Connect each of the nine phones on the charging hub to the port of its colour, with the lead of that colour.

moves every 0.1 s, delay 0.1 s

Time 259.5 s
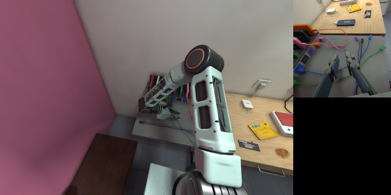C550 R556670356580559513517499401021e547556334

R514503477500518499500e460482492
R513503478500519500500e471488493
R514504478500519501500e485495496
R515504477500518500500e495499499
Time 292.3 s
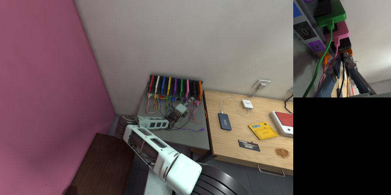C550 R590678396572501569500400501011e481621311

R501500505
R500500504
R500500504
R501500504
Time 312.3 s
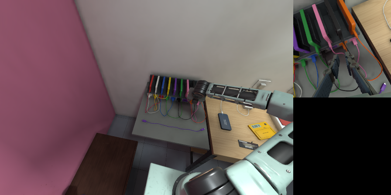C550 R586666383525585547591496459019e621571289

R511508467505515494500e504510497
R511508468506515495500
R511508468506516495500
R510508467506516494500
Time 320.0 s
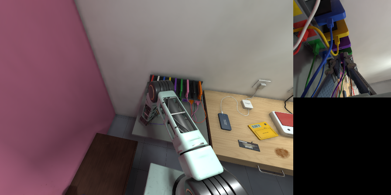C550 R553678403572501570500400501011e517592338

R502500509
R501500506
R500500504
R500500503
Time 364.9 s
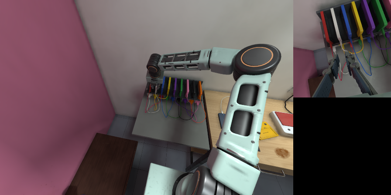C550 R518645400508592539598500479020e578551323

hold
hold
hold
hold
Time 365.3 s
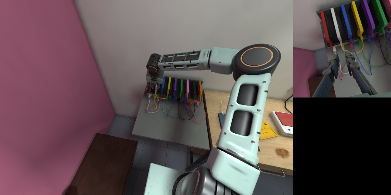C550 R518645400508592539598500479020e578551323

hold
hold
hold
hold
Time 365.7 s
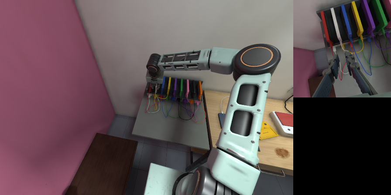C550 R518645400508592539598500479020e578551323

done
